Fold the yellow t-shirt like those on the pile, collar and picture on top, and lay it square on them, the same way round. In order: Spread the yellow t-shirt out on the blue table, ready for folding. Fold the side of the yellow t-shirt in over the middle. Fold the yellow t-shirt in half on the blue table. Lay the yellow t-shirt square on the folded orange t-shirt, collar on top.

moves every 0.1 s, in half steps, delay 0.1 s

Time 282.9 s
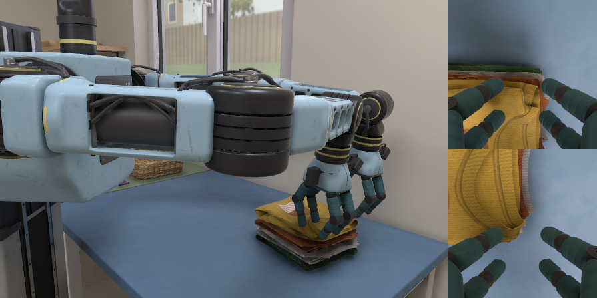C512 R547570413495599509556510418035t518474631i519526631m481526631r481474631e505512345 L573570439494599509556511418036t518526631i519474631m481474632r481526631e510509475

R495478498493500497500t500497500i500503500m500503500r500497500 L500476496494500495500t500503500i500498500m500498500r500502500
R495476498494500495500r500498500 L499474497494500495500t500502500r500502500
R494474499495500496500t500497500i500503500m500502500r500497500 L499474497t500503500i500497500m500497500r500503500
R495472498495500496500m500502500 L499472497495500498500
R494470499495500498500t500498500i500503500m500503500r500497500 L500470496493500497500t500502500i500497500m500497500r500503500
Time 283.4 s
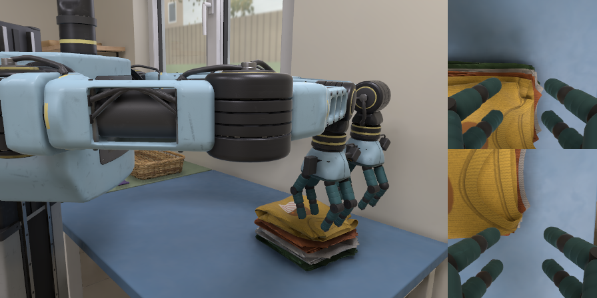C512 R547565412497600504557505418041t518471631i519528631m481529631r481472631e506510346 L574565439497600504557505418041t518529631i519472631m481472632r481528631e510507478

R494468499493500497500i500502500m500502500 L499468497494500495500
R494468499 L499468497495500496500
R494476499497500497500 L498476499
L498488499498500499500
hold
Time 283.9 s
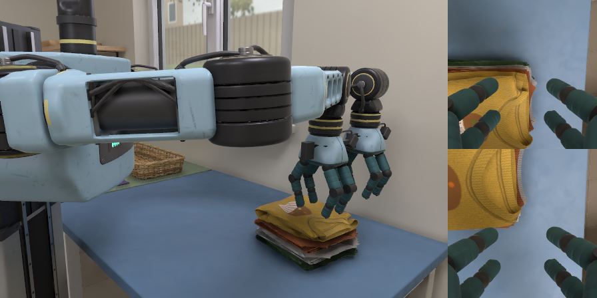C512 R546559412500600500557500418045t518469631i519531631m481531631r481469631e505506346 L574559438500600501557501418045t518531631i519469631m481469632r481531631e510504480

hold
hold
hold
R495492498t500498500i500502500m500502500r500499500 L494492504t500502500i500498500m500498500r500502500
R491486496t500497500i500503500m500504500r500497500 L493484506t500504500i500497500m500497500r500503500
R487478494t500497500i500503500 L491478509
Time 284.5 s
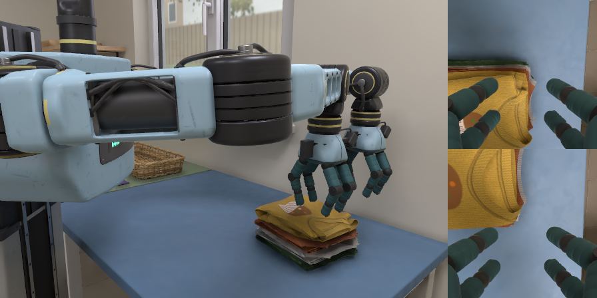C512 R546558412500600500557500418046t518469631i519531631m481531631r481469631e505506346 L574558438500600500557500418046t518531631i519469631m481469632r481531631e510504481

R484476493t500496500i500504500m500504500r500495500 L491474511t500504500i500496500m500496500r500504500
R484474491m500503500 L489474515
R483472490t500495500i500505500m500504500r500495500 L487472518t500504500i500495500m500495500r500505500
R481472489 L484472521
R479470488t500495500i500505500m500505500r500495500 L482470525t500505500i500495500m500495500r500505500
